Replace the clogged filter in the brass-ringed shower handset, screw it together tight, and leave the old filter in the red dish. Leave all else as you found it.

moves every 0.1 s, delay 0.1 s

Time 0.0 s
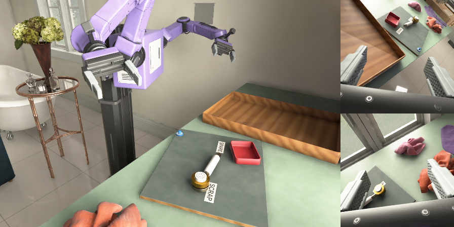C526 R476546379555540427417513446094e486482480 L577560543494537407406467493094e529529659

hold
B501500496
B503500487
B507500473
R500501499 B511500459
R499501499 L501500498 B515499447
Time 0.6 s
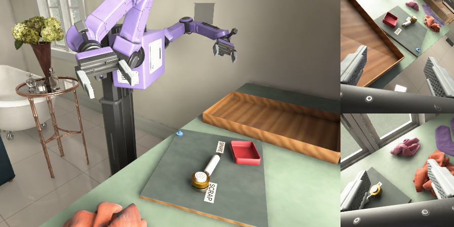C526 R469545378551540424415513449094e485482479 L578560537490537407405468498094e533529657

L501501497 B517499437
B519499429
R499500499 B520499423
B522498419
R499500499 B522498417
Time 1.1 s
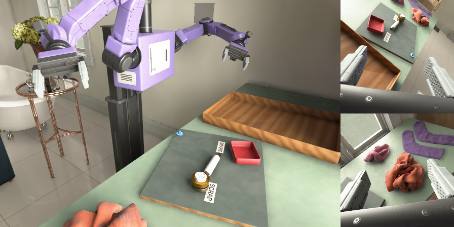C526 R437546377532540414405513471094e476481471 L580560505468537413408468520094e564528634

B522498419
B520498424
B519499430
L499499501 B517499438
R500500501 B514499448
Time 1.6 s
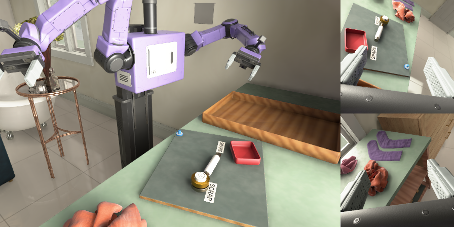C526 R402546384508540409401513497094e464481465 L574560469446537424416467544094e593528597

R501500500 B511499459
L500499501 B507500473
R501499501 L500499502 B504500487
R502499500 L501499503
hold
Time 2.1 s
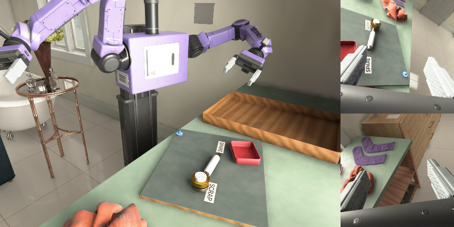C526 R389546389498541409401513508094e459481463 L569560456438537430421467552094e603528577

L501500501
hold
hold
hold
R501502499501500500500
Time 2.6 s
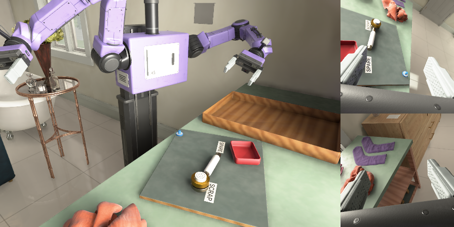C526 R389546389498541409401513508094e459482463 L569560456438537430421467552094e603529578

R502505497502500501500e500500499
R503510493505499502500e500501497
R505516489507498504500e500501496
R507522486510498505500e500502494
R510527483512498507500e501503493
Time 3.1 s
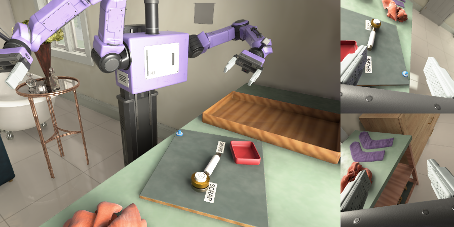C526 R391549386498545411401510507094e459482462 L569560456438537430421467552094e603529578

R512531480514498508500e502503491
R515535478516497510500e502504490
R517538476517497512500e502504488
R520541475517496513500e502505488
R524541473517496515500e502506487
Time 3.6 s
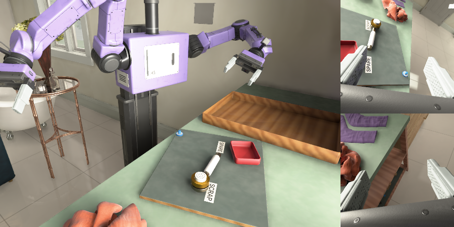C526 R396563378494563422400496504094e459483458 L570560456439537430421468552094e603529578

R528541472516496516500e503507486
R533540470515496518500e503507486
R539539470513496519500e503508485
R545537470511495520500e504508486
R552533470508495521500e504509486
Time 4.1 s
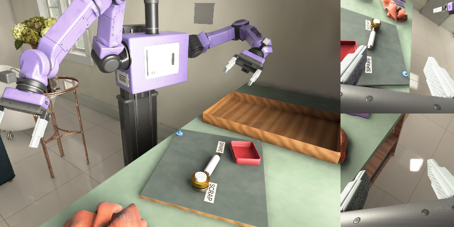C526 R409580366481575437404472495094e461486452 L569560456439537430421468552094e603528578

R559528472505494521500e504509486
R568522473502494520500e504509486
R575515477499493519500e504509487
R583509481496494517500e504510487
R588501486493493515500e504510488 L500500501
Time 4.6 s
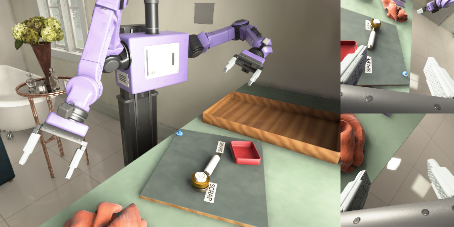C526 R434590354465571438417446486094e462490446 L569560456439537430421468552094e603528578

R594494492490494513500e504510488
R598487499488494510500e504510487
R603483507487496505500e503512486
R605483515489499498500e502514483
R603488523492503489500e501518479
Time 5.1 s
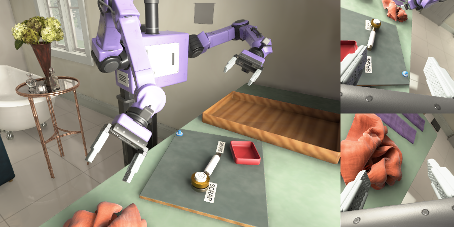C526 R474587353460555427427433489094e464494441 L570560456439537430421467552094e603528578

R596496529497508481500e499523474
R586504534503514473500e497527471
R574510535508520468500e495531469
R563512534513525465500e493534469
R552512530517528465500e491535470
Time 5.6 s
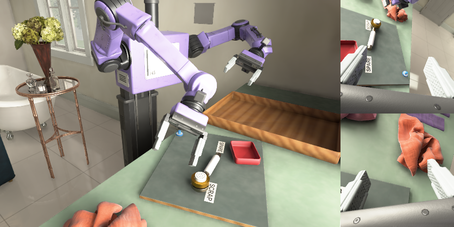C526 R511587365467566433409458503094e464503431 L570560456439537430421467552094e603529578

R542508526520530467500e489535472
R533503520521530470500e488534475
R524499515521530474500e487532478
R517497510520528477500e488530481
R511495506519526480500e487526484
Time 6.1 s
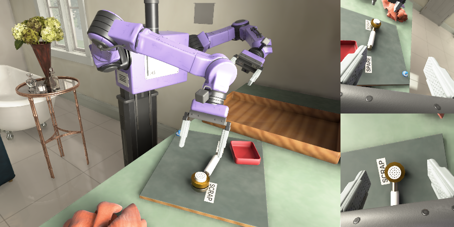C526 R526588375480592466407494537094e460517420 L570560456439537430421467552094e603529578

R507494503518523483500e488524487
R503493500516521486500e489520490
R501493499514518489500e491518492
R499494497511515491500e492513494
R499496498509511493500e493511495
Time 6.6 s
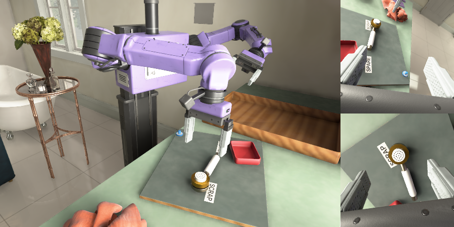C526 R529586376495600493423501564094e456526415 L570560456438537430421467552094e603529578

R498497498506507495500
hold
R499499499501502499500
R500500500
hold
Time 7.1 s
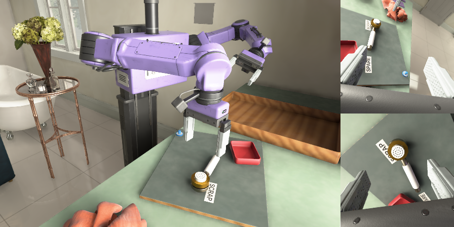C526 R528585375500600500429500570094e454529413 L569560456438537430421467552094e603529578

hold
hold
R500501500500507500490 L500499500487508485500
R500502500500515500500 L500500500474515471500
R500503500500522500500 L500500500463522458500
R500503500500524500500 L500500500460524454500
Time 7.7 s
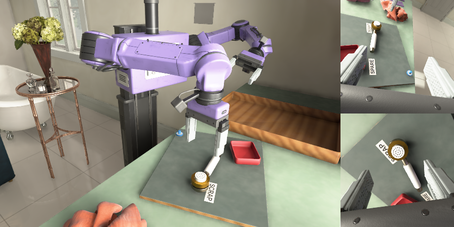C526 R528585375500600500433500574084e454529414 L570560456439537430422483560094e603530578

R500503500500524500500 L500500500459524453500
R500504500500524500500 L500500500459524453500
R500505500500524500500e500501500 L499500500459525453500
R500505500500524500500e500501500 L499501499461524455471
R500506500500524500500 L497506493469520461500
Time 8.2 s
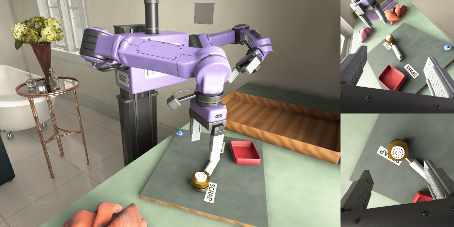C526 R528587375500600500462500593084e454527414 L569560456439537430462564567094e604534579

R499507500500524500500 L493511485478515469500
R500507500500523500500 L489516478485511474500e505498475
R500507500500523500500 L487519474488509477500
R500508500500523500500 L487521473489508478500
R500508500500524500500 L487521472490508478500
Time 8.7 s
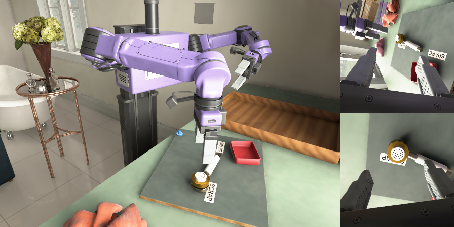C526 R528590375500600500495500600084e455527414 L567565451441542431512589544065e606535572

R500509500500524500500 L486521473490509478500
R500509500500524500500 L486521472491510478500
R500509500500524500500 L486521472491510478500
R500509500500524500500 L487521472491510478500
R500509500500524500500e500501500 L487521473491511479500
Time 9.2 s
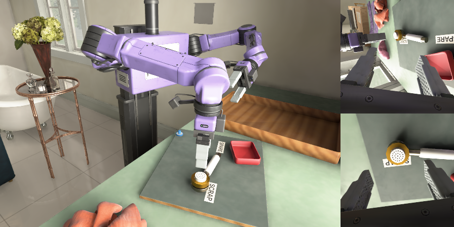C526 R528593375500600500529500596084e456526415 L561573439446550432544585527065e606533558

R500508500500524499500 L487521473491511479500
R499508500500524499500 L487521473491512479500
R499508500500524500500 L487521472492512478500e492499464
R499508500500524500500 L487521473492512478500
R500507501500523500500 L486521473493512479500
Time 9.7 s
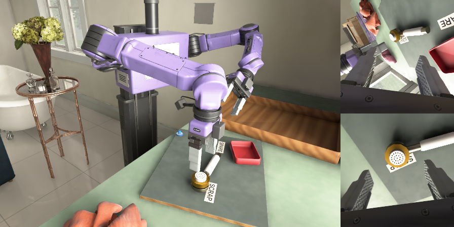C526 R528597375500600500560500580084e456526415 L556582428451557434571570508065e604532543

R500506500500523500500 L486521473493513479500
R500505501500523500500 L486520473493513479500
R500506500500524500500 L487521473493514479500
R500505500500524500500 L487521473493514480500
R500505500500524500500e502499501 L487521473494514480500
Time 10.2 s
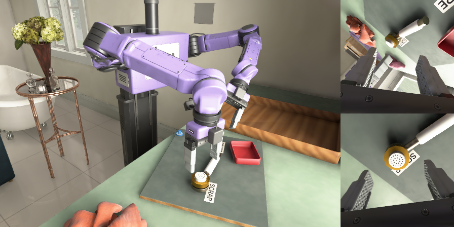C526 R528599375500600500583500556084e458524416 L550591416457564436588546487065e599532528

R500504500500524500500e502500500 L487520473494514480500
R500504500500524500500 L487520472494515480500
R500504500500524500500 L487520473495515480500
R500503500500524500500 L488520475495516480500
R500502500500522500500 L489517478496515481500
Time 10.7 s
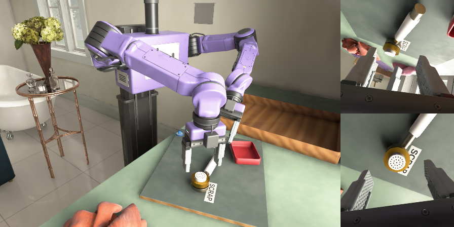C526 R528601375500600500597500525084e459524417 L545599405463570440592518464065e591535514

R500501500500516500500 L493511485497511486500
L496505492
hold
hold
hold
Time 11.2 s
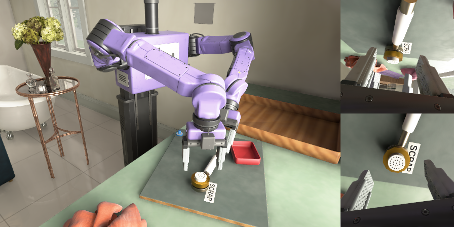C526 R528602375500600500600500504084e460523417 L542604399467574442587500451065e585538507

hold
R500500501500521499500 L496509494500500500474e497511496
R500500501500542499500 L493518488
R500500501500560500500e508490507 L492531487
R500500499500566500500 L493537489
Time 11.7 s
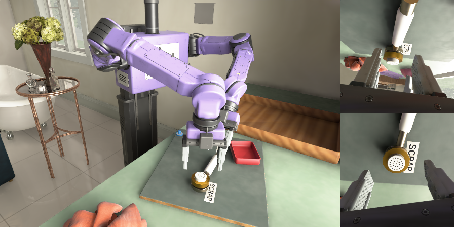C526 R528602375500600500599500487084e461522418 L541606398467574442587500451039e584540506

R500500499500567500500 L496535494
R500499499500567500500 L498527498
R500499500500567500500e512490511 L500516500
R500499501500567500500
R500500501500567500500e522487519
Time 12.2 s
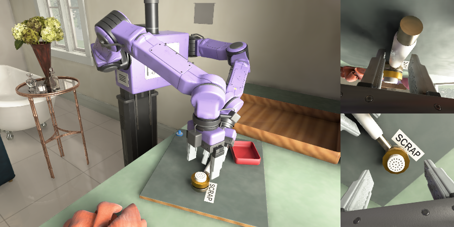C526 R528602375500600500548500412084e466517422 L539618395467574442587500451039e581548502

R500500501500564500500e530485526
R500499500499546500500
R500498499499526500500
hold
L499500500500500500476
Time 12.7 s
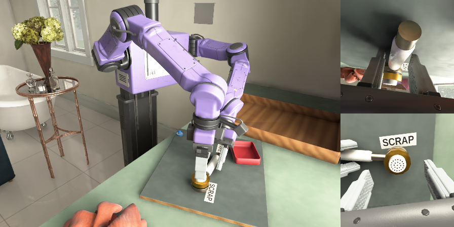C526 R529602375500600499473499404084e474512430 L539619395467574442587500451039e581549502

hold
hold
hold
hold
hold
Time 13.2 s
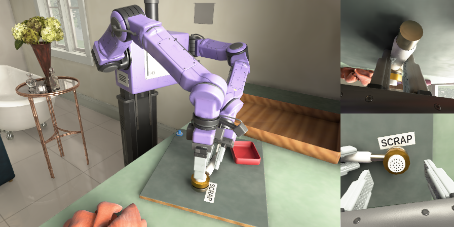C526 R528602375500600499471499404084e475512430 L539619395467574442587500451023e581549502

R500509501500500500484e507503503
R500518502e512506504
R499528502e516510504
R499531502e516512503
R499529501e514513502
R500522501e511511501
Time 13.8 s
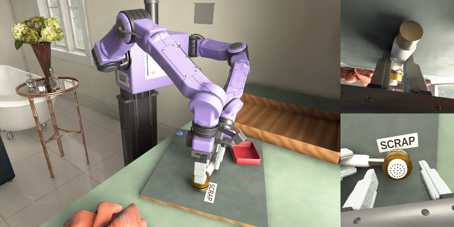C526 R528609375500600500471499404068e479515431 L539619395467574442587500451023e581549502

R500513500501500500500e505508500
Re502504500
hold
R500500500500500500477
hold
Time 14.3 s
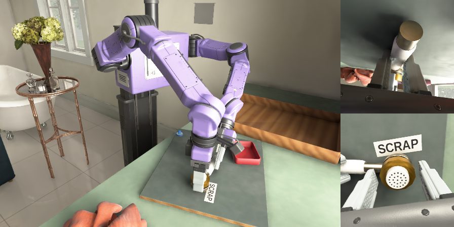C526 R528615375500600500471500404068e481518431 L539619395467574442587500451023e581549502

hold
hold
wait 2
R500500501500477500500
R500500501500454500500
R500500501500434500500
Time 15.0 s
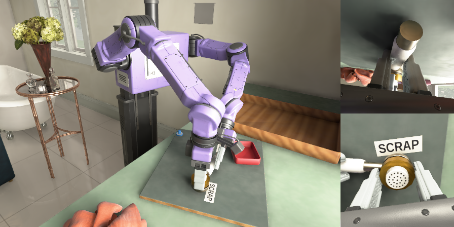C526 R528615375500600500481500402053e481518431 L539619395468574442587500451023e581549502

R500500500500428500500
R500500500500427499500
R500500500500427499500
R500500500500427499500e481505485
R500500500500427500500
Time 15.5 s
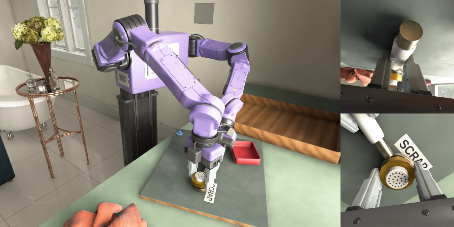C526 R528615375500600500573500431053e476519427 L539619395468574442587500451023e581549502

R500500500500427500500
R500500500500427500500
R500500500501427500500
R500500500501427500500e483511488
R500500500501427500500
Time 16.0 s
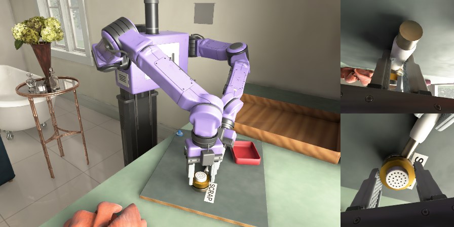C526 R528615375500600500596501527053e469522422 L539619395467574442587500451023e581549502

R500500500500427500500
R500500501500428500500
R500500501500428500500e485515489
R500500501501427500500
R500500501501427500500
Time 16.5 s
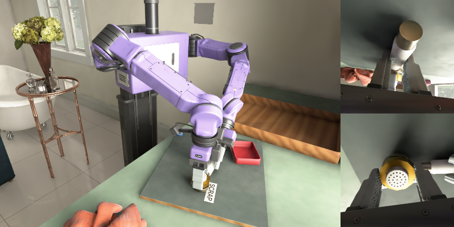C526 R528615375500600499527501596053e464526417 L539619395467574442587500451023e581549502

R500499500501427500500
R500500501501427500500
R500500501501427500500
R500500501500427500500e490514494
R500500501500427500500
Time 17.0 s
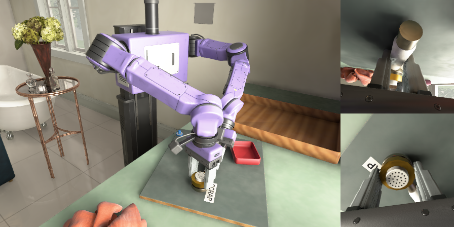C526 R528615375500600500431500572053e459532414 L539619395467574442587500451023e581549502

R500500501500427500500
R500499501501427500500
R500499501501427500500e494515496
R500499501500427500500
R500499501500427500500
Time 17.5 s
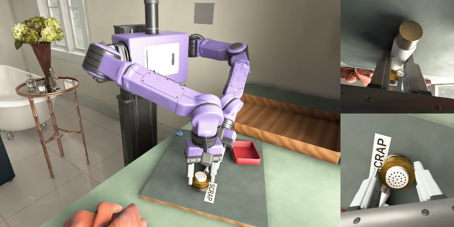C526 R528615375500600500402500478053e456537412 L539619395467574442587500451023e581549502

R500499501500427500500
R500500501500427500500e498513497
R500500501500427500500
R500500501500431500500e495516498
R500499500500450500500
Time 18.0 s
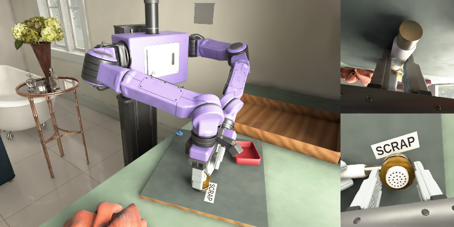C526 R528615375500600500469500405053e454542411 L539619395467574442587500451023e581549502

R500500500500472500500
hold
hold
hold
hold
R500500501500500500513
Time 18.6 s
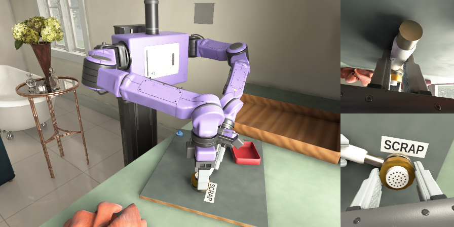C526 R528615375500600500502500400053e453545411 L539619395467574442587500451023e581549502

hold
hold
hold
R500499500500513500500e499500500
R500499500500534500500
R500500500500555500500
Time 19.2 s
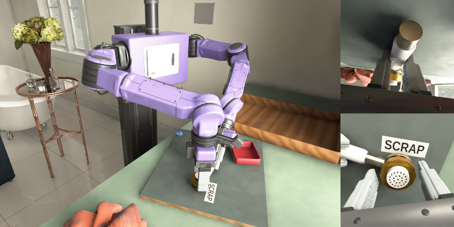C526 R528615376500600500500500400066e453545411 L539619395467574442587500451023e581549502

R500500500500568500500e503490501
R500500500500572500500
R500499500500573500500
R500500500500573500500e503489502
R500499500500573500500
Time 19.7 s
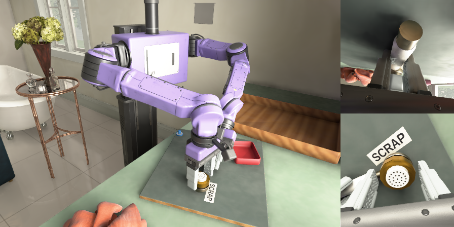C526 R528615375500600500423500436066e454541411 L539619395467574442587500451023e581549502

R500500500500573501500
R500500500500573501500e505488504
R500499500500573500500
R500499500500573500500
R500499500500573500500
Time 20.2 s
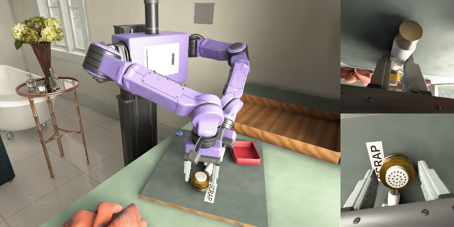C526 R528615375500600500406500533066e456537412 L539619395467574442587500451023e581549502

R500500500500573500500e508487505
R500500500500573500500
R500500500500573500500
R500500501500573500500e509488506
R500500500500573500500
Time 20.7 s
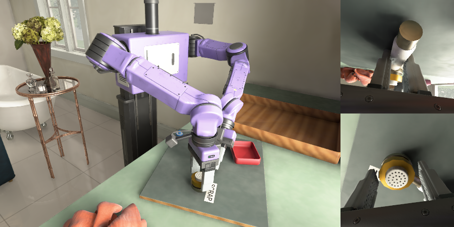C526 R528615375500600500480500598066e459531415 L539619395467574442587500451023e581549502

R500499500500573500500
R500500500501573500500
R501499500500573500500e512489508
R500500500500573500500
R500499500500573500500
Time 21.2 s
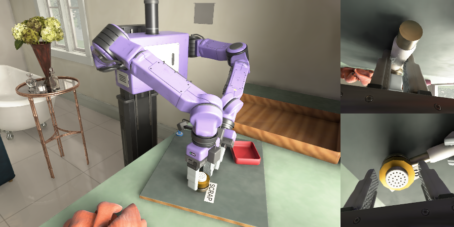C526 R528615375500600500574500568066e464526418 L539619395467574442587500451023e581549502

R500500500500573500500
R500500500500572500500
R500500500500572500500e514491511
R500500500500573500500
R500499500500573500500
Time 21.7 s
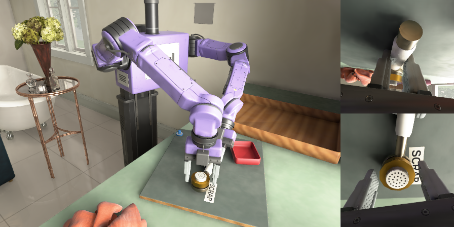C526 R528615375500600500596500472066e470521422 L539619395467574442587500451023e581549502

R500499500500573500500
R500499500500573500500e514494512
R500500500500573500500
R500500500500573500500
R500500500500560500500
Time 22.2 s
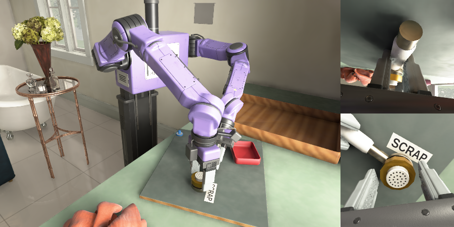C526 R528615375500600500525500403066e476519427 L539619395467574442587500451023e581549502

R500500500500538500500
R500500500500517500500
hold
R500500500500501500479
hold
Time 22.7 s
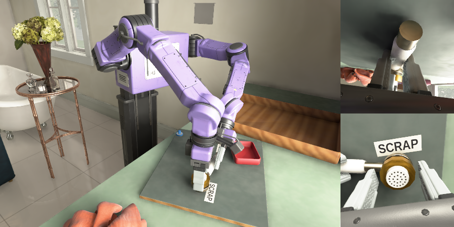C526 R528615375500600500471500404066e480518430 L539619395467574442587500451023e581549502

hold
hold
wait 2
R500500501500477500500
R500500501500454500500
R500500501500435500500
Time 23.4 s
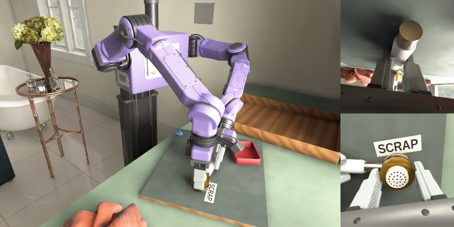C526 R528615375500600500475500403054e480518430 L539619395467574442587500451023e581549502

R500500500500429500500
R500500500500427500500
R500500500500427500500
R500500500500427500500e483506487
R500500500500427500500
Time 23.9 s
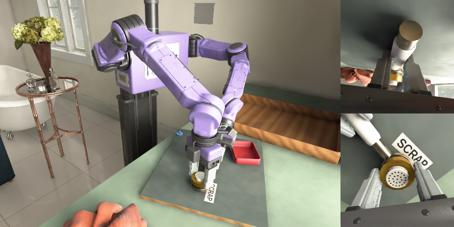C526 R528615375500600500573500431054e473520425 L539619395467574442587500451023e581549502

R500500500500427500500
R500500500500427499500
R500500501500427500500e483511487
R500500501500427500500
R500500501501427500500
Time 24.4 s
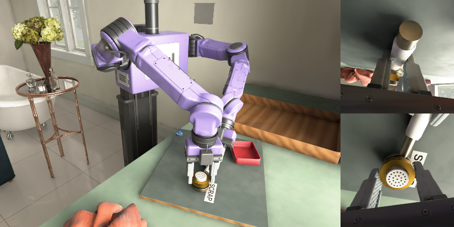C526 R528615375500600499599500517054e468522421 L539619395468574442587500451023e581549502

R500500500501428500500
R500500500501428500500
R500500500500427500500
R500500501500427500500e487516490
R500500501500427500500
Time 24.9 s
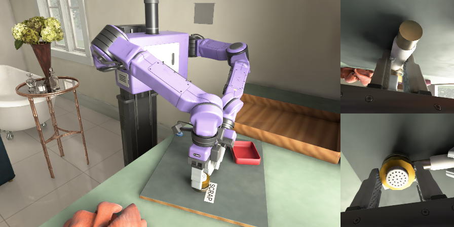C526 R528615375500600500536500593054e463527417 L539619395467574442587500451023e581549502

R500500501501427500500
R500500501501427500500
R500501501501427500500
R500501501500427500500
R500501501500427500500e492514495
